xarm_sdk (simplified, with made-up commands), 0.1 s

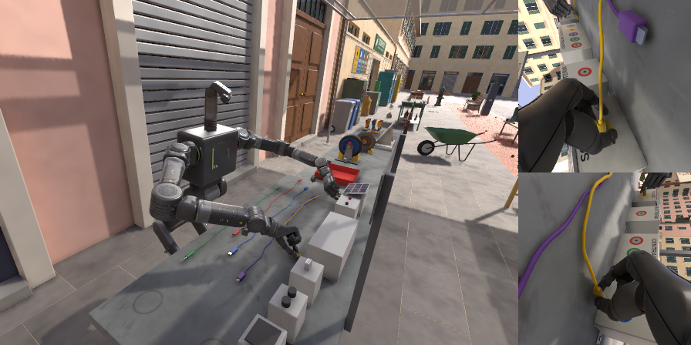R 600 -184 21, 68 -2 -73, 4 100 0, 0, tips 14 36 124, 19 58 126, 7 43 64, -10 41 57, -21 41 52. L 621 343 42, 83 -1 -56, 2 100 0, 13, tips 15 -27 124, 15 -68 126, 7 -43 74, -10 -40 66, -21 -39 59. Base. Camera 855 -922 653, -47 80 -38, 85 53 5
right.set_servo_cartesian([600.4, -184.2, 20.6, 179.7, 42.9, 177.7])
right.set_gripper_position(0)
right.move_thumb(14.4, 36.0, 124.0)
right.move_index(19.2, 58.2, 126.4)
right.move_middle(6.7, 43.3, 63.9)
right.move_ring(-10.1, 41.0, 57.5)
right.move_little(-21.5, 40.9, 52.2)
left.set_servo_cartesian([620.8, 343.2, 42.0, 179.7, 56.2, 178.8])
left.set_gripper_position(119)
left.move_thumb(15.3, -26.9, 123.9)
left.move_index(15.1, -67.6, 125.6)
left.move_middle(6.7, -43.1, 73.7)
left.move_ring(-9.8, -40.5, 66.2)
left.move_little(-21.3, -38.7, 59.4)
base.move(0.0, 0.0, 0.0)

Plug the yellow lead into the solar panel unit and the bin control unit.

right.set_servo_cartesian([581.4, -175.3, 72.8, 179.7, 42.5, 178.5])
right.move_thumb(19.4, 51.0, 119.5)
right.move_index(18.7, 41.2, 119.9)
right.move_middle(6.7, 44.3, 63.1)
right.move_ring(-10.1, 42.0, 56.5)
right.move_little(-21.3, 41.4, 51.6)
left.set_servo_cartesian([620.4, 342.8, 42.9, 179.8, 56.2, 178.8])
left.set_gripper_position(118)
left.move_thumb(15.5, -27.1, 123.9)
left.move_index(15.1, -67.8, 125.9)
left.move_middle(6.6, -43.4, 73.6)
left.move_ring(-9.8, -40.6, 66.2)
left.move_little(-21.3, -38.9, 59.8)
